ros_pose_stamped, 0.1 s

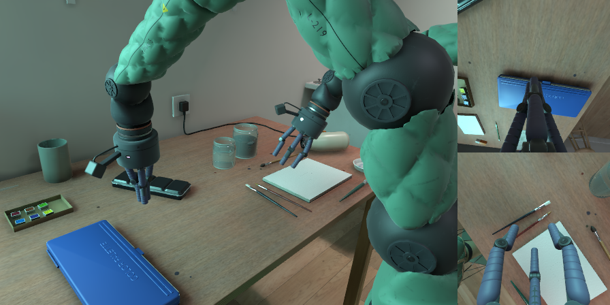R 526 272 104, -11 48 -87, 76 61 24, 57. L 282 600 111, 10 -2 -100, -14 -99 1, 2. Camera -318 418 473, 92 1 -39, 3 -100 4
right_pose: {position: {x: 0.5262, y: 0.2725, z: 0.1043}, orientation: {x: -0.394, y: -0.882, z: -0.203, w: 0.156}}
right_gripper: {position: 0.0571}
left_pose: {position: {x: 0.2815, y: 0.5996, z: 0.1107}, orientation: {x: 0.996, y: -0.070, z: 0.048, w: 0.007}}
left_gripper: {position: 0.0019}

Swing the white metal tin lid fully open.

right_pose: {position: {x: 0.5201, y: 0.3356, z: 0.1034}, orientation: {x: -0.479, y: -0.820, z: -0.250, w: 0.189}}
left_pose: {position: {x: 0.3117, y: 0.6025, z: 0.1147}, orientation: {x: 0.994, y: -0.087, z: 0.063, w: 0.011}}
left_gripper: {position: 0.0000}
